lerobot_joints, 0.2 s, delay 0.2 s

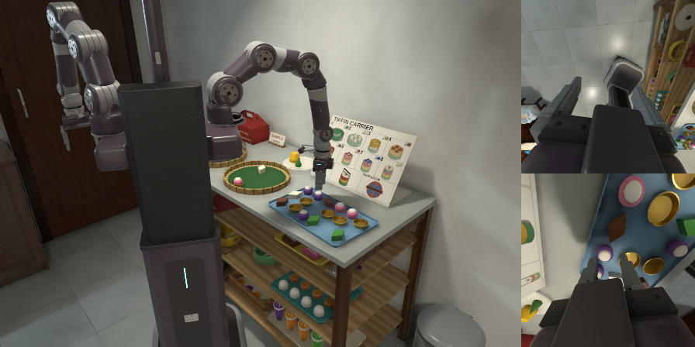R joints 82 53 38 78 3 12 36, 116 -555 81, 1 1 -100, -86 52 0, 42. L joints 35 17 30 113 0 19 -20, 313 364 270, 0 0 -100, 27 -96 0, 94. Torso joints 881. Base. Camera -1199 -86 790, 89 -15 -43, -18 -98 -3
{"right_j1.pos": 81.7, "right_j2.pos": 52.8, "right_j3.pos": 37.9, "right_j4.pos": 78.0, "right_j5.pos": 3.3, "right_j6.pos": 11.8, "right_j7.pos": 36.3, "right_grip.pos": 45, "left_j1.pos": 34.8, "left_j2.pos": 17.4, "left_j3.pos": 30.1, "left_j4.pos": 113.5, "left_j5.pos": 0.2, "left_j6.pos": 19.4, "left_j7.pos": -19.5, "left_grip.pos": 100, "t1.pos": 880.9, "forward.pos": 0.0, "left.pos": 0.0, "turn_left.pos": 0.0}

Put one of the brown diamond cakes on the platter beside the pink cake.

{"right_j1.pos": 88.1, "right_j2.pos": 58.4, "right_j3.pos": 35.5, "right_j4.pos": 72.4, "right_j5.pos": 0.5, "right_j6.pos": 13.9, "right_j7.pos": 38.6, "right_grip.pos": 45, "left_j1.pos": 34.8, "left_j2.pos": 17.4, "left_j3.pos": 30.1, "left_j4.pos": 113.4, "left_j5.pos": 0.1, "left_j6.pos": 19.3, "left_j7.pos": -19.4, "left_grip.pos": 100, "t1.pos": 880.9, "forward.pos": 0.0, "left.pos": 0.0, "turn_left.pos": 0.0}
